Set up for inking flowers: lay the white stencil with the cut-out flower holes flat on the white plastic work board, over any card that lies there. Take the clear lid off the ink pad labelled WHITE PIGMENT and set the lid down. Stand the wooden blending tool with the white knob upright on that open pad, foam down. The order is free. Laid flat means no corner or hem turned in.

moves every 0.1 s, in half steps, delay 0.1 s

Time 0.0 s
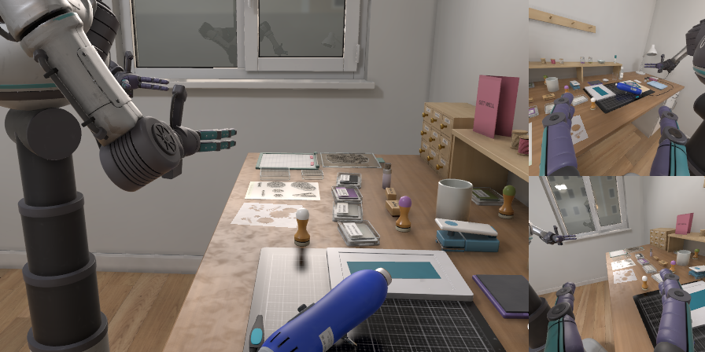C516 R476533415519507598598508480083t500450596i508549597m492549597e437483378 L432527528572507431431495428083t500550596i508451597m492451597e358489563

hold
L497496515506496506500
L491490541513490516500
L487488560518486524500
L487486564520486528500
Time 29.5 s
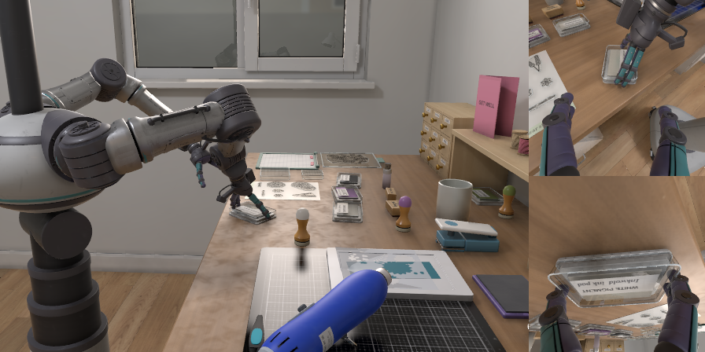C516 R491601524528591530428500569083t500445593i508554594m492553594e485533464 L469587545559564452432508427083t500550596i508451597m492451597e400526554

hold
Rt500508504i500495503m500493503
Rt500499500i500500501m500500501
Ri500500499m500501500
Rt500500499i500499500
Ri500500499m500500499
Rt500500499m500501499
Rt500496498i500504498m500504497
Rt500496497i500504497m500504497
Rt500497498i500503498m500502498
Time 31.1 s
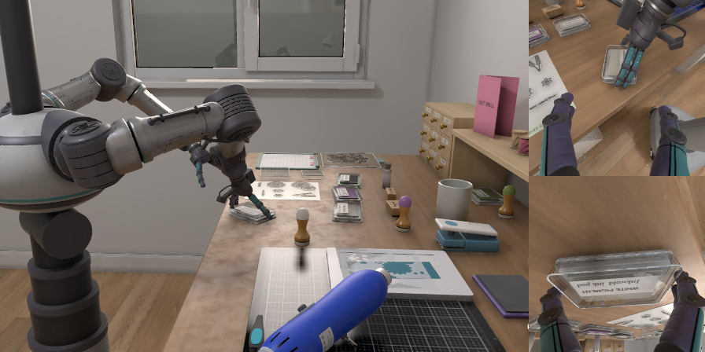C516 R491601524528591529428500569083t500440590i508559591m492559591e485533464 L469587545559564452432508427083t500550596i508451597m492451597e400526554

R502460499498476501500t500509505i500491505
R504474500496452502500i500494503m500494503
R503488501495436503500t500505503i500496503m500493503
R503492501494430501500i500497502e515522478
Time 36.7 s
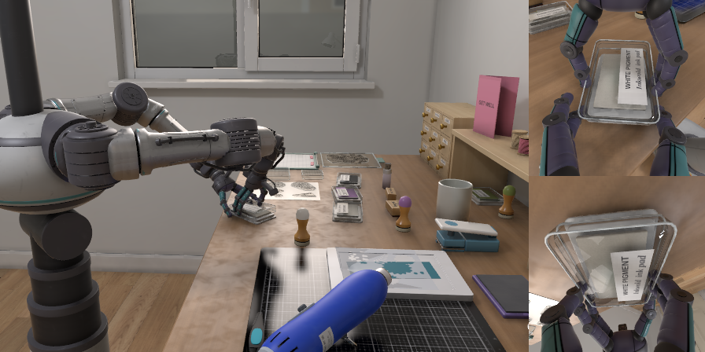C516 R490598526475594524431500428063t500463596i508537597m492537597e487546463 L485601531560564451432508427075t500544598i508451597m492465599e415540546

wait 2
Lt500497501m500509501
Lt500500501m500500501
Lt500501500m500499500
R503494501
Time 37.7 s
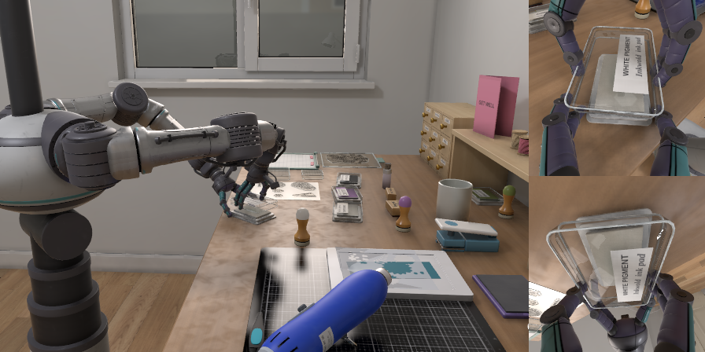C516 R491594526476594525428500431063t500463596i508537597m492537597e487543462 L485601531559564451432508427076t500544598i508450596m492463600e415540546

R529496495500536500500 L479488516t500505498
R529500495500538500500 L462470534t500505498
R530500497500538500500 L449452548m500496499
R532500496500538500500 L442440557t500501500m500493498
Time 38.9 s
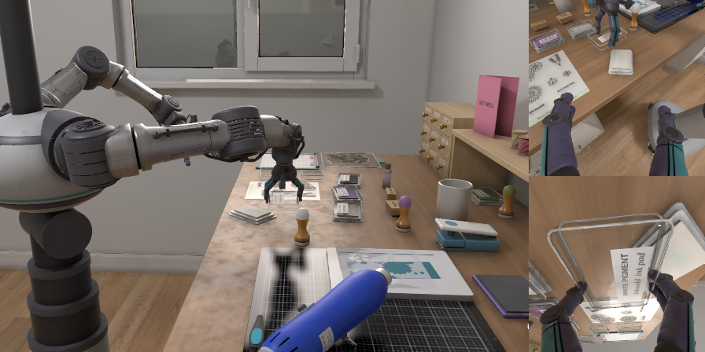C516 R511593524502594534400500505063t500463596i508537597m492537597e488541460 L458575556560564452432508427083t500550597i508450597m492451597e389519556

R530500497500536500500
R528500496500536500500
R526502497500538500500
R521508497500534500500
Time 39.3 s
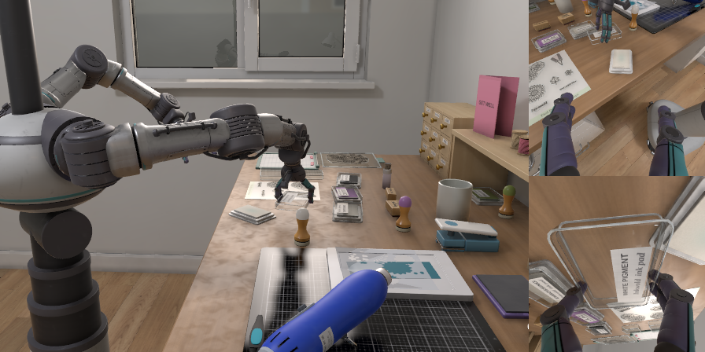C516 R518593523511594532405500533063t500463596i508537597m492537597e487541462 L457574557559564452432508427083t500550597i508450597m492451597e389518556

R517524498500522500500
R512538498
R506538499
R502528499
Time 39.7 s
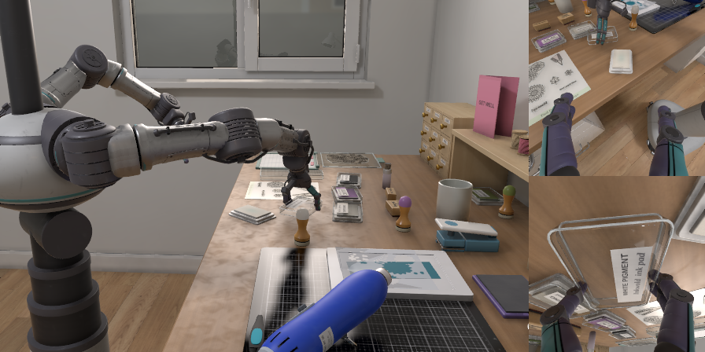C516 R522598523516594530412500548063t500463596i508537597m492537597e486544464 L457574556559564452432508427083t500550597i508450597m492451597e389518556

R500516500
hold
hold
hold
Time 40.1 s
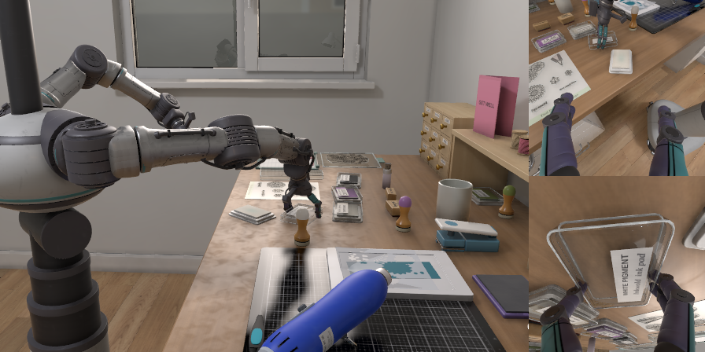C516 R522601523516594530412500548063t500463596i508537597m492537597e485546465 L457574556559564452432508427083t500550597i508450597m492451597e389518556

hold
Rt500523498i500481499m500481499
Rt500501500i500500501m500500501
Rt500499500i500501500m500501500
hold
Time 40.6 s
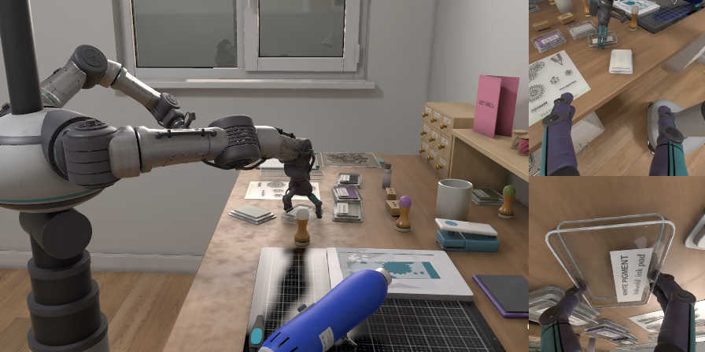C516 R522601523516594530412499548066t500461596i508538597m492538597e485546465 L457574556559564452432508427083t500550597i508450597m492451597e389518556

Rt500501500i500501500m500501500
Rt500501500i500502500
Rt500496500i500506501m500504500
Rt500491500i500511500m500507500
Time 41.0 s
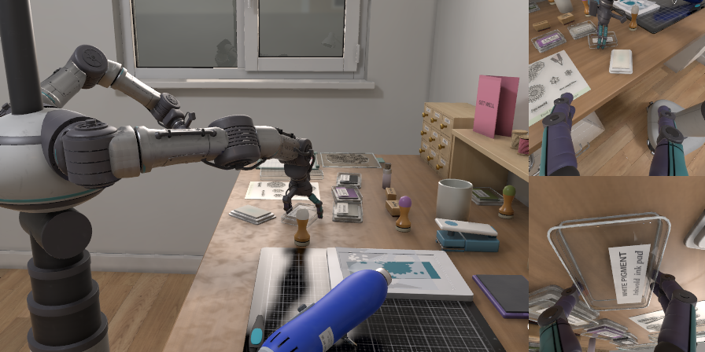C516 R522601523516594530412500548068t500460596i508539596m492540597e485546465 L457574556559564452432508427083t500550597i508450597m492451597e389518556

Rt500490499i500514499m500509500
Rt500495500i500514497m500506500
Ri500508498m500501500
Rt500501501
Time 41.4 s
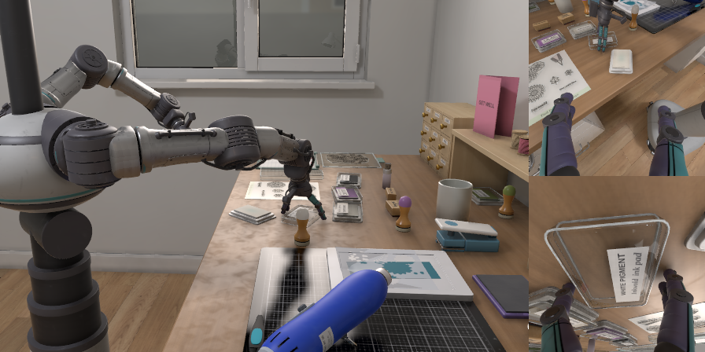C516 R522602523516594530412500548083t500450595i508553595m492549597e485547465 L457574556559564452432508427083t500550597i508450597m492451597e389518556

Ri500498501
Ri500494503
Rt500501500i500493502
Ri500494502
Ri500494501
R498486501t500496499i500500499m500504499
R496462500t500492497i500504497m500508497
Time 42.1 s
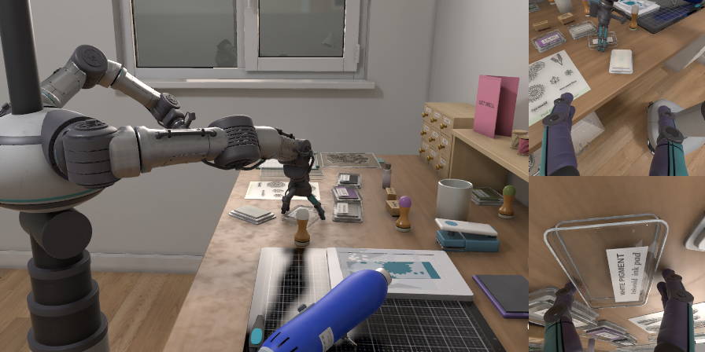C516 R522601523516594530412500548083t500452596i508550596m492547597e485546465 L457574556559564452432508427083t500550597i508450597m492451597e389518556

R479454503502508499500t500490495i500510494m500510495
R452466503503522501500i500508496e507452476
R431480503503530501500e504454482
R422488504503534501500
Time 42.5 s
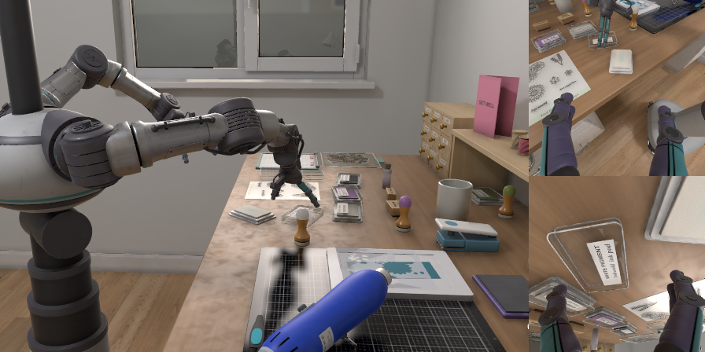C516 R515594523519594529418499557083t500442592i508557592m492557593e487539462 L457574556559564452432508427083t500550597i508450597m492451597e389518556

R421492504503532501500m500501499
R421494502503526501500
R430496501501518502500
R445498503
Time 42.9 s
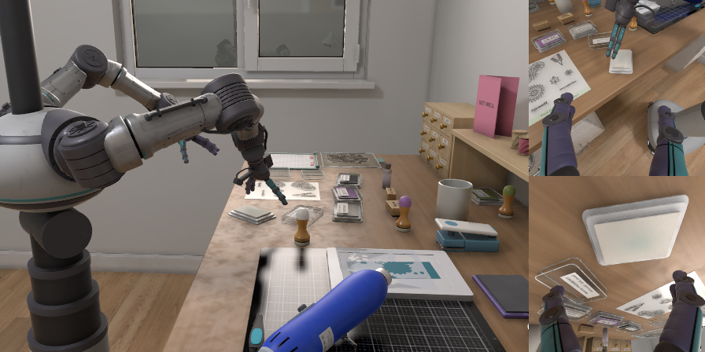C516 R498592524525593526431498573083t500441591i508558591m492558592e484529462 L457574556559564452432508427083t500550597i508450597m492451597e389518556

R463500504501502502500
R484500500
hold
R500498500
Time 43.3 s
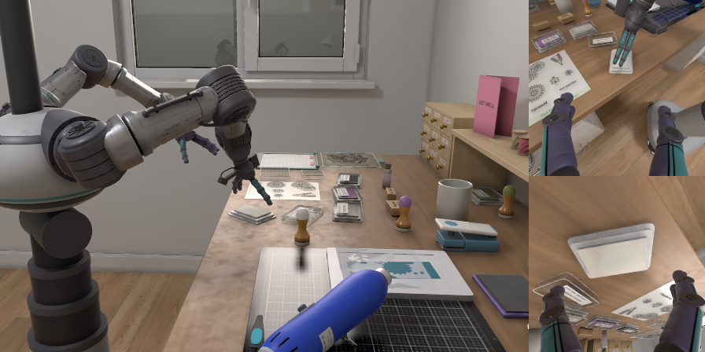C516 R492592524525593526433497574083t500441591i508558591m492558591e482526464 L457574556559564452432508427083t500550597i508450597m492451597e389518556

hold
R500512500
R499534498
R499544498e505528509
R499542498
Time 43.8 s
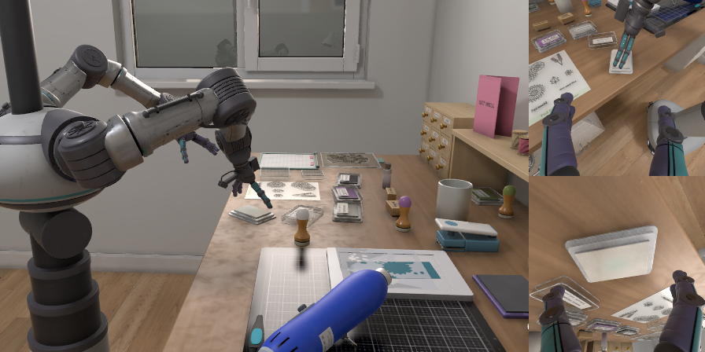C516 R492595524525593526433497574083t500441591i508558591m492558591e482527465 L457574556559564452432508427083t500550597i508450597m492451597e389518556

R499530498
R500514500
hold
hold
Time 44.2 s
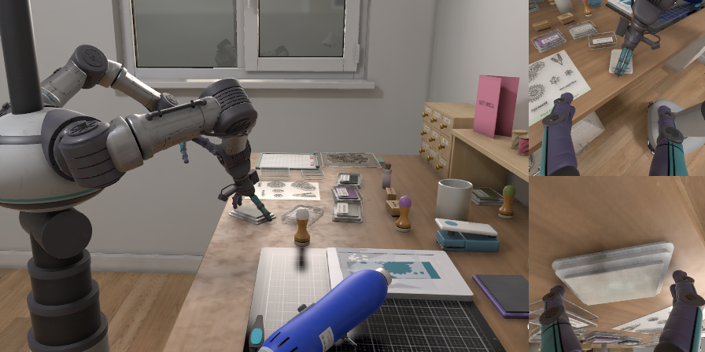C516 R492602524525593526433497574083t500441591i508558591m492558591e483531466 L457574556559564452432508427083t500550597i508450597m492451597e389518556

hold
Rt500504502i500496502m500497502
Rt500507504i500493504m500493504
Rt500510505i500490505m500490505
Rt500508503i500498501m500497501
Rt500503502i500498501m500498501
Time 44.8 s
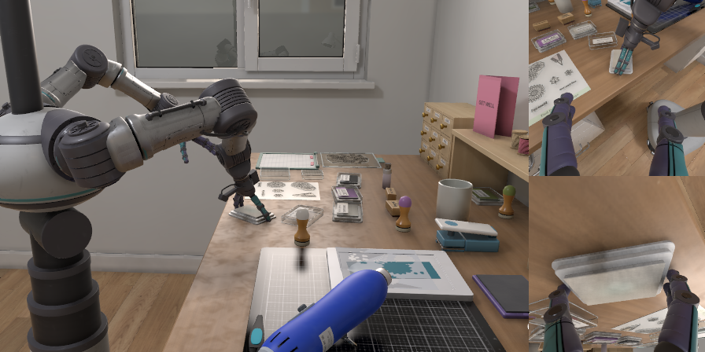C516 R492602524525593526433497574083t500447594i508553594m492552595e483531467 L457574556559564452432508427083t500550597i508450597m492451597e389518556

Rt500505502i500496502m500497501
Ri500494503m500495502
Rt500506502i500493503m500494502
Ri500493503m500494503
Rt500508504i500491504m500493504
Rm500493503
R499494498
R501482497
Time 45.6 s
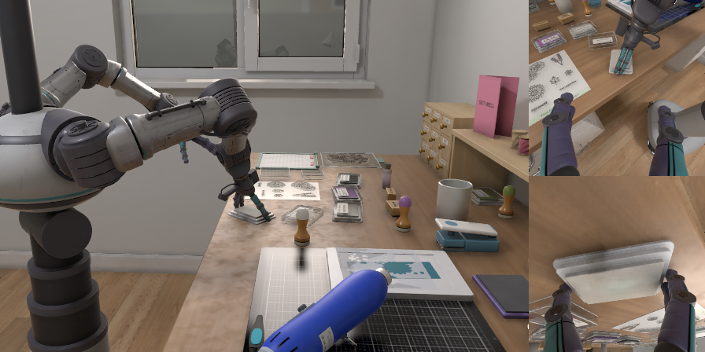C516 R492601524525593526433497574083t500448595i508552595m492551596e483531466 L457574556559564452432508427083t500550597i508450597m492451597e389518556

R509470495500502500500t500509503i500493503m500493503
R523458488500508500500t500509503i500492503m500495502
R543464474500518500500t500510503i500490504m500495502
R566480462500526500500t500510503i500487504m500493502
